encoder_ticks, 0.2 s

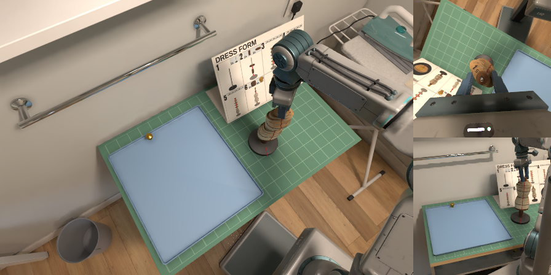R joints 63 36 55 79 -36 93 -26, 490 -287 284, -23 -7 -97, -31 95 0, 42. Torso joints 507. Camera 432 135 893, 26 -29 -92, -74 -68 1
2762,2461,2671,2943,1643,3102,1752,42,507

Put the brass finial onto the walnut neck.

2762,2461,2672,2943,1643,3101,1752,42,507
